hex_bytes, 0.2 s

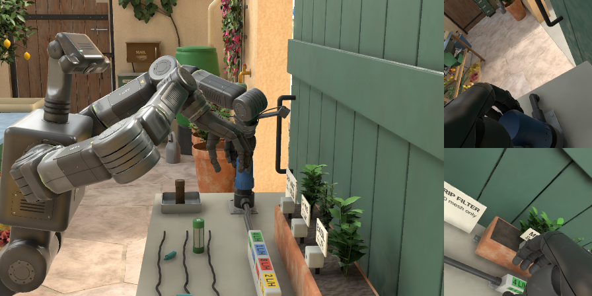R 19 343 1262, 8 100 -1, 99 -8 -10, 39, tips 15 20 125, 21 74 126, 4 74 125, -12 75 122, -27 77 109. L 70 421 1553, 1 100 0, 20 0 -98, 40, tips 16 -19 124, 21 -74 125, 4 -75 126, -13 -68 121, -27 -70 109. Base. Camera 548, 0 23 97, 100 0 0

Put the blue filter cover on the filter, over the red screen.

80080080080080080095E800800800800800800800800800800800800800800800805802842800800800BC9800800800800800800800800800800800800800800800800800800
